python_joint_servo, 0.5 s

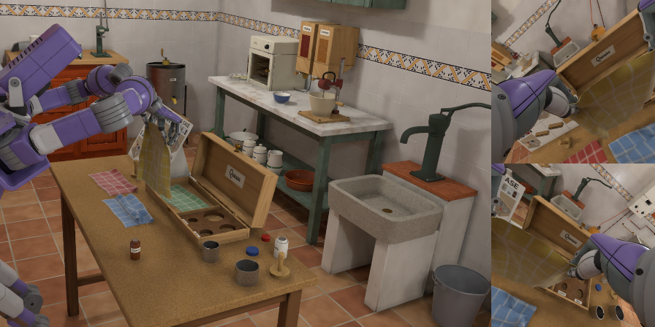R joints 150 36 -106 101 82 -73 67, 567 -97 303, 0 0 -100, 100 0 0, 0, tips 15 43 125, 22 50 126, 3 46 124, -13 47 122. L joints 121 34 -68 101 63 -97 60, 565 94 303, 0 0 -100, -100 0 0, 0, tips 15 -41 124, 21 -49 125, 6 -47 126, -13 -47 122. Torso joints 412. Base. Camera -56 -1684 877, 48 80 -35, 87 -49 8
right.servo_j([2.612, 0.623, -1.848, 1.760, 1.437, -1.266, 1.165])
right.gripper.move(0.000)
right.move_thumb(0.015, 0.043, 0.125)
right.move_index(0.022, 0.050, 0.126)
right.move_middle(0.003, 0.046, 0.124)
right.move_ring(-0.013, 0.047, 0.122)
left.servo_j([2.113, 0.593, -1.182, 1.767, 1.107, -1.693, 1.051])
left.gripper.move(0.000)
left.move_thumb(0.015, -0.041, 0.124)
left.move_index(0.021, -0.049, 0.125)
left.move_middle(0.006, -0.047, 0.126)
left.move_ring(-0.013, -0.047, 0.122)
torso.move(0.412)
base.move(0.000, 0.000, 0.000)

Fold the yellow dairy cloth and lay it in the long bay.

right.servo_j([2.519, 0.508, -1.859, 1.473, 1.440, -1.185, 1.012])
right.move_thumb(0.020, 0.075, 0.108)
right.move_index(0.018, 0.028, 0.115)
right.move_middle(0.005, 0.038, 0.120)
left.servo_j([2.098, 0.499, -1.210, 1.478, 1.047, -1.563, 0.887])
left.move_thumb(0.019, -0.074, 0.107)
left.move_index(0.019, -0.029, 0.115)
left.move_middle(0.005, -0.037, 0.120)
